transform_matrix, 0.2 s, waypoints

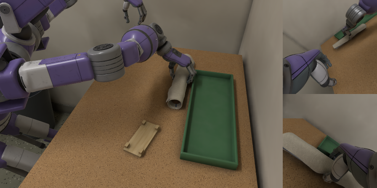R 692 -5 27, 11 -5 -99, 91 -39 13, 48, tips 15 15 125, 21 79 125, 4 76 126, -12 77 122. L 530 308 152, 0 0 -100, -92 40 0, 42, tips 15 -18 125, 21 -75 125, 4 -75 125, -13 -76 121. Camera 421 -808 604, 10 78 -62, 99 -13 0
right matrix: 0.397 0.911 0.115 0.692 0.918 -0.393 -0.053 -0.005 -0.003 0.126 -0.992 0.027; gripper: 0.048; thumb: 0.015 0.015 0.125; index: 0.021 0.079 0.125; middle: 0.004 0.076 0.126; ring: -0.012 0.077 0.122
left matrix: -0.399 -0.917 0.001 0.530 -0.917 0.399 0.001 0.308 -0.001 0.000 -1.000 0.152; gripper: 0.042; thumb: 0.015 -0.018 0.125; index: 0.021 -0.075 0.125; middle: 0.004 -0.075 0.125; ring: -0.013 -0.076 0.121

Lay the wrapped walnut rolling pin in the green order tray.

right matrix: 0.397 0.911 0.113 0.697 0.918 -0.394 -0.052 -0.007 -0.003 0.125 -0.992 0.026; gripper: 0.033; thumb: 0.015 0.018 0.125; middle: 0.004 0.071 0.126; ring: -0.012 0.072 0.122
left matrix: -0.399 -0.917 0.000 0.530 -0.917 0.399 0.001 0.308 -0.001 0.001 -1.000 0.152; gripper: 0.043; middle: 0.004 -0.076 0.125
